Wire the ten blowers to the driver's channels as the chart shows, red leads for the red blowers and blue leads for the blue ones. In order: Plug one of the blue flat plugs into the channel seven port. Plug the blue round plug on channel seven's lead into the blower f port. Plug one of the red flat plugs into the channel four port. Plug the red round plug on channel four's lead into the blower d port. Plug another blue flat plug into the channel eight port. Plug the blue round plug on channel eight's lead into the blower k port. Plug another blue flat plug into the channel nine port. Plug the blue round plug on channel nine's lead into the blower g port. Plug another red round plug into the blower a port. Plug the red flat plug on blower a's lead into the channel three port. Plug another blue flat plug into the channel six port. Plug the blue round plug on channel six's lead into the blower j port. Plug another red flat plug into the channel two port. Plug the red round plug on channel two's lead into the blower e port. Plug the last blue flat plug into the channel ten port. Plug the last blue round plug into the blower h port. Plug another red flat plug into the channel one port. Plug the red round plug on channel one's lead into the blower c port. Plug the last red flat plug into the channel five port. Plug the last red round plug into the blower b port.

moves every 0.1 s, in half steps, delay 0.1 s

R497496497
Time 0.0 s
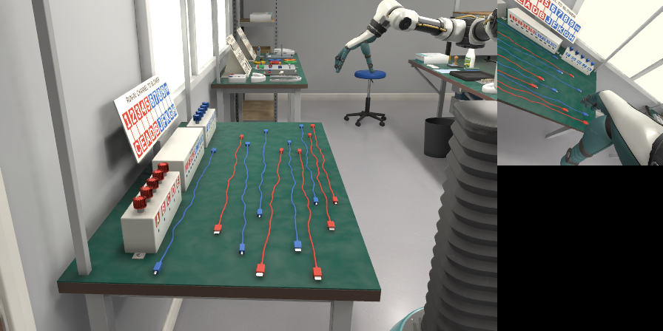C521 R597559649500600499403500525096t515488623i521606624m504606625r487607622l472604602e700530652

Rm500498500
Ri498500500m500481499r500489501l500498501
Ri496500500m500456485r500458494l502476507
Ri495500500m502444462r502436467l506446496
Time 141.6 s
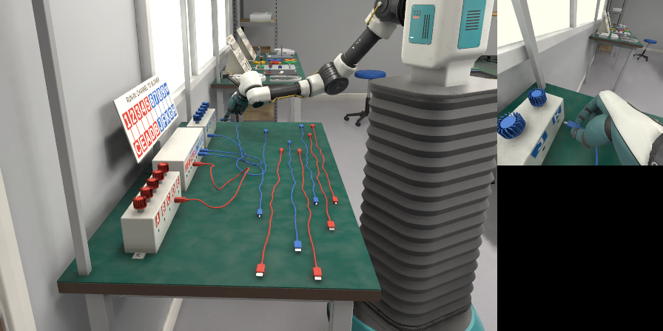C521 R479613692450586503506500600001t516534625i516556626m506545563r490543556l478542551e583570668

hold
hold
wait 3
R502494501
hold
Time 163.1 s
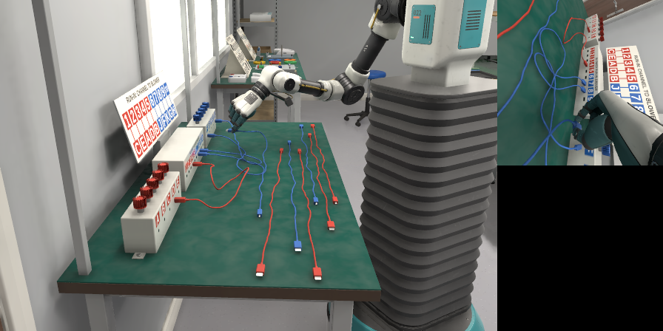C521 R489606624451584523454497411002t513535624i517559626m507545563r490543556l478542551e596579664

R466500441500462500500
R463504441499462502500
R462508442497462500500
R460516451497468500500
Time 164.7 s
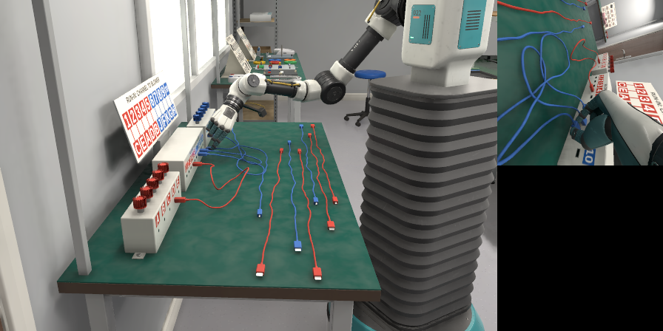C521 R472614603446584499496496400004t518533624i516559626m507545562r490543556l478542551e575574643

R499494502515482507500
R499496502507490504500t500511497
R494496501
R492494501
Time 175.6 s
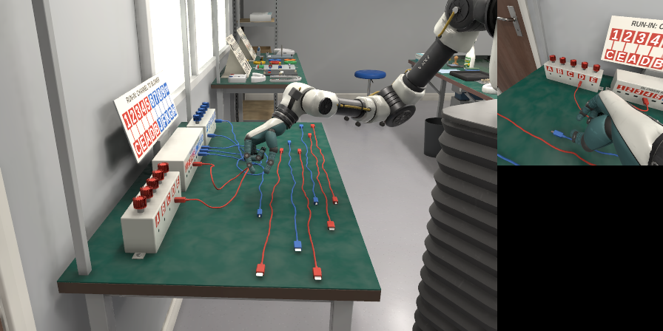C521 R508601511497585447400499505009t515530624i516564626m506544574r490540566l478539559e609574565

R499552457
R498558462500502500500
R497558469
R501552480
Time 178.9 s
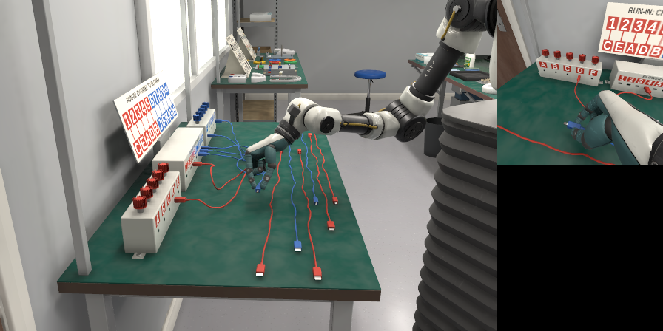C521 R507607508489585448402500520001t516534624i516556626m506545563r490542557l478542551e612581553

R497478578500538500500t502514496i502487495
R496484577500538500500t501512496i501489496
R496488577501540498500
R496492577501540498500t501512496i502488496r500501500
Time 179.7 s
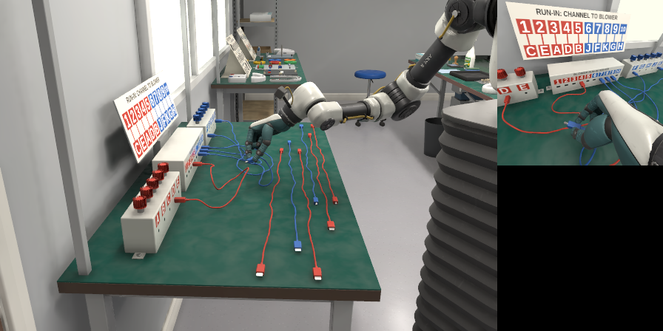C521 R504602543463585463429500570001t516534624i516556626m506545563r490543556l478542551e614571573

R496492577501540498500
R494492576500538500500t502513496i502488496
R494492576500538500500t502511497i502489496
R494490576501540498500
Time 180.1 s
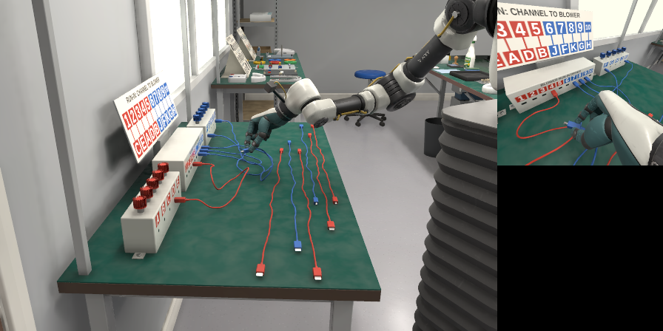C521 R502601560454585474452501587001t516534624i516556626m506545563r490543556l478542551e613565579

R494490576501540498500t501511497
R494490576503538500500
R494490576503538500500
R493490575500538500500
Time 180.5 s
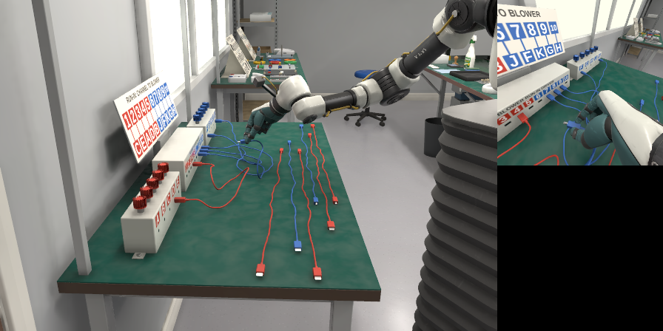C521 R500600578450586489478500598001t516534625i517556626m506545563r490543556l478542551e609562581

R494490573500538500500
R495490566501534498500
R496494554501528498500
R497494541500522500500
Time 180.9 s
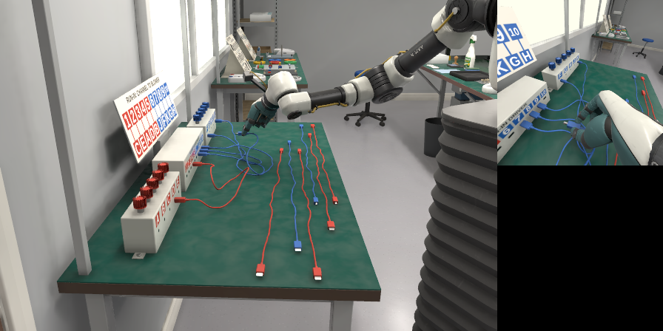C521 R499599594449586502505500600001t516534625i517556626m506545563r490543556l478542551e603560580

R500494521502514501500
hold
R501496498
hold
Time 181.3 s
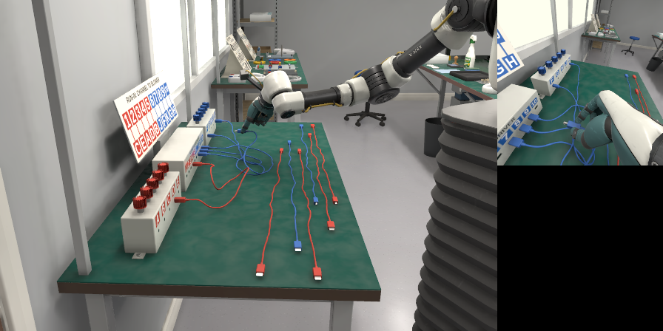C521 R498598598449586507513500599001t516534625i517556626m506545563r490543556l478542551e601560578

hold
B499496500
B498490500
B497483500
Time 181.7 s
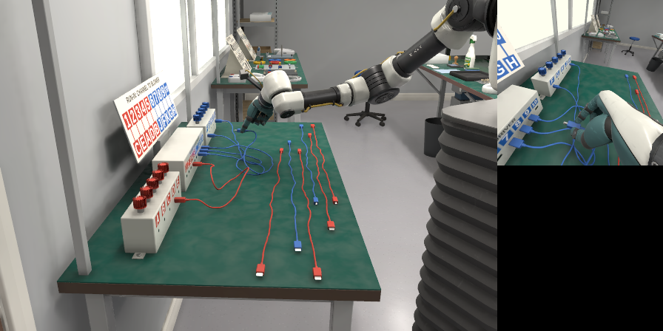C521 R498598599449586507513500599001t516534625i517556626m506545563r490543556l478542551e600560579

B497477500
B496471500
B494466500
B493462500
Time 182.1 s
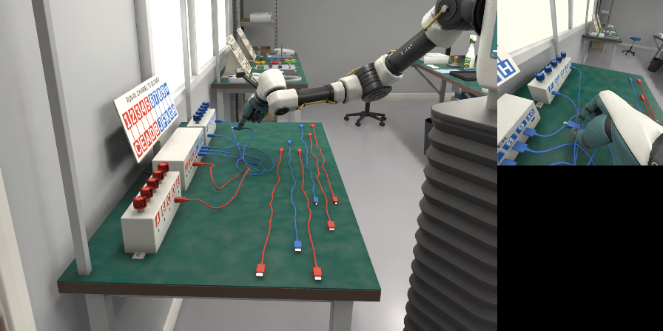C521 R495598610449586507513500599001t516534625i517556626m506545563r490543556l478542551e597560587

R504496498 B493459500
B493457500
B493456500
B493457500
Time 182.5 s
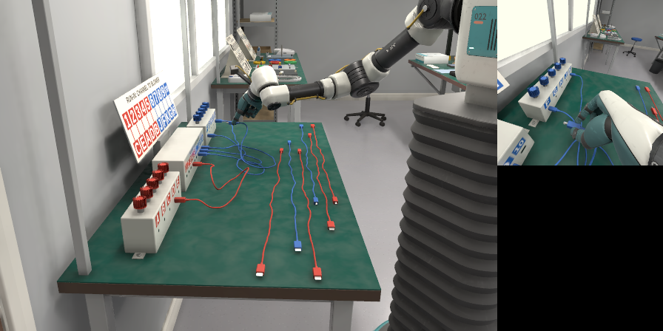C521 R490598627449586507513500599001t516534625i517556626m506545563r490543556l478542551e593560604

B494460500
B494463500
B495467500
B495471500
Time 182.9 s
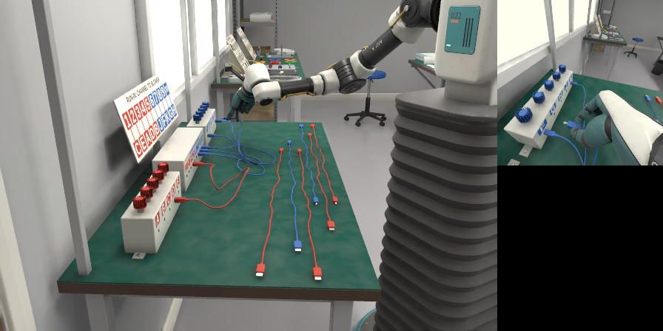C521 R484599643449586507513500599001t516534625i517556626m506545563r490543556l478542551e587560621

B496477500
B497484500
B499491500
Rt502512496
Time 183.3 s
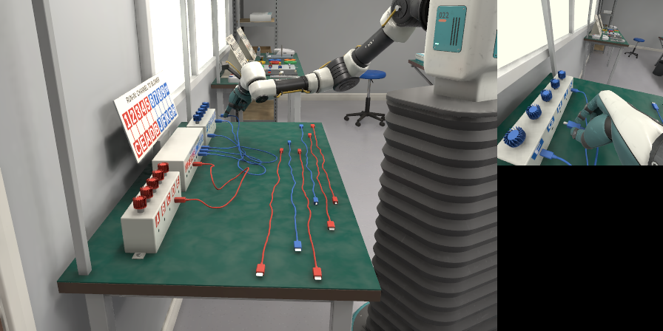C521 R482599652449586507513500599001t516534625i517556626m506545563r490543556l478542551e584560632

hold
hold
hold
hold
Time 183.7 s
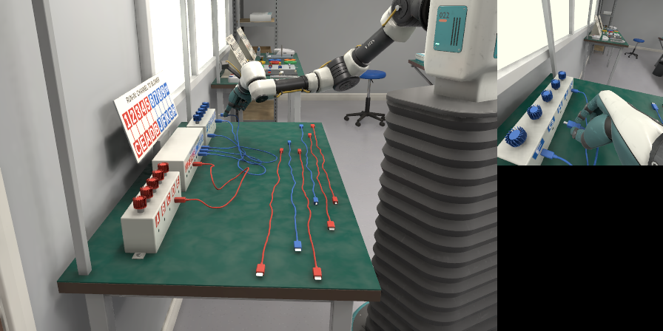C521 R482598652449586507513500599001t517534624i517556626m506545563r490543556l478542551e584560632

R500512503498498499500
R499528504500496497500
R493542505500496497500
R485550503500496497500
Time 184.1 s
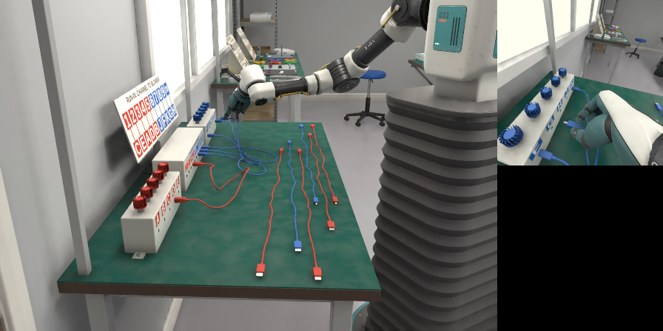C521 R481603653450586506511500599001t517534624i517556626m506545563r490543556l478542551e584561631

R479548503
R477540502i501487496
R482526500t502514496i502485495
R488516498t502516494i503483493
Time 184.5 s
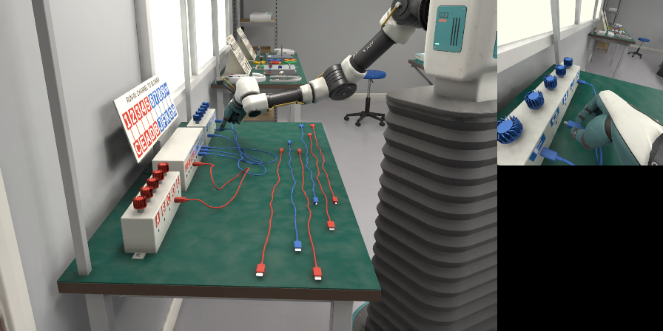C521 R476613654451587504510500600001t517534624i516556626m506545563r490543556l478542551e580566622

R496506499t501514495i503485494
Rt501511497i502489496
Ri501489496
Rt500511497
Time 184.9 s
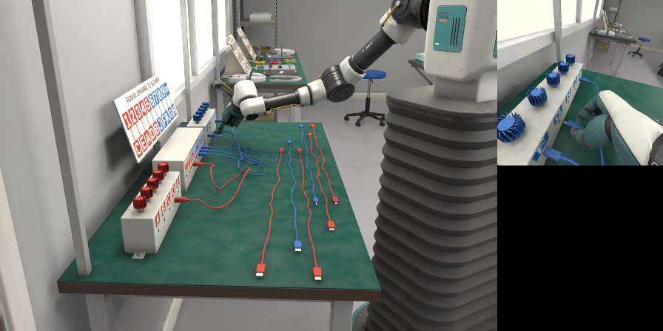C521 R475615654451587505510500600001t517534624i517556626m506545563r490543556l478542551e577566619

hold
R500492497500496503500
R498490496501494506500
R497492497501496506500
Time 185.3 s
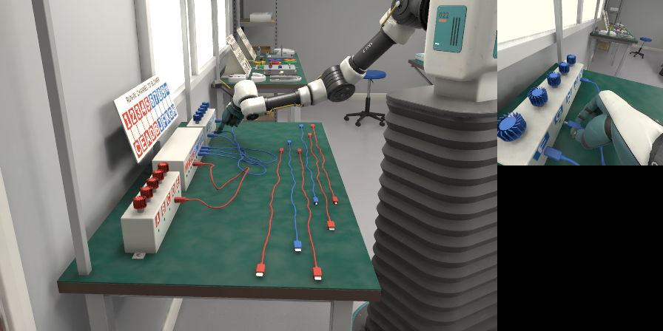C521 R475614654450586504508500600001t517534624i516556626m506545563r490543556l478542551e578566619

R496496499
R494496498
R494496498
R491496498500504500500
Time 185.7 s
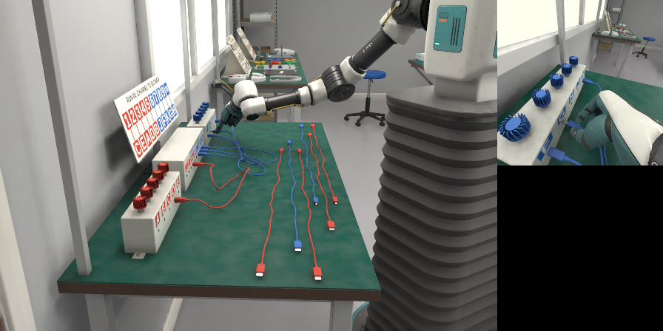C521 R473614654448585503507500600001t517534624i516556626m506545563r490543556l478542551e578566619

R491496498500506500500
hold
Rt502513496i502486495
Rt503516495i503484494
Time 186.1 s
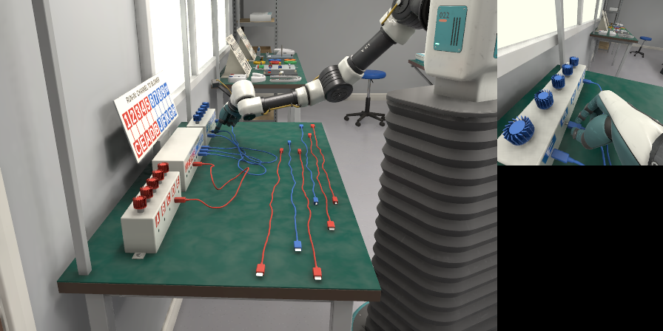C521 R472614654448586505510500600001t515534624i516556626m506545563r490543556l478542551e575566617

Rt503518494i503482493
Rt504523491i505477490
R495496496502504501500t505529487i506471485
R493498496502506501500
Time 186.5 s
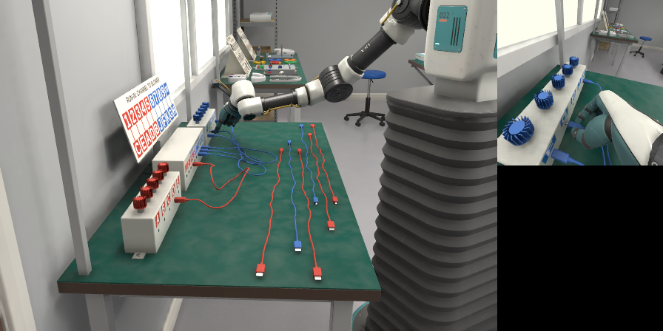C521 R472614654448586505510500600001t516535624i516556626m506545563r490543556l478542551e575566616

R490496494500508500500
R488496495500510500500i506470485
R485496493499510502500
R485496493499508502500
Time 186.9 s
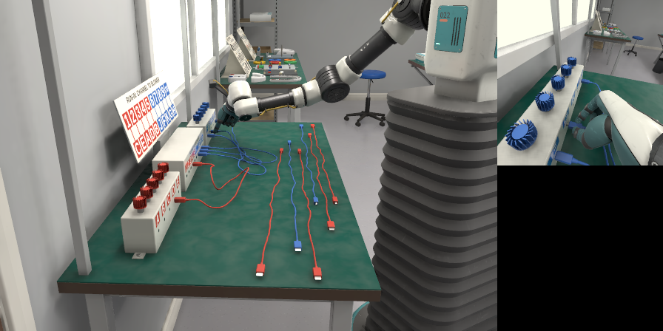C521 R471614654449586509517500599000t514536624i516556626m506545563r490543556l478542551e571565613

R487496494502502501500
R487496497502496501500
hold
Rt509526489
